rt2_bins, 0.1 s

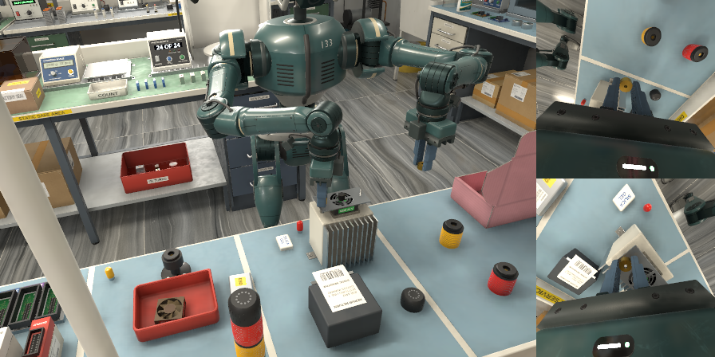R 537 -39 181, 0 0 -100, -95 33 0, 20. L 513 210 237, 1 0 -100, 95 30 1, 21. Base. Camera 1288 -219 756, -83 6 -55, 11 99 -5

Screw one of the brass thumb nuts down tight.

0 128 128 128 128 128 128 255 128 128 128 128 128 128 255 128 128 128
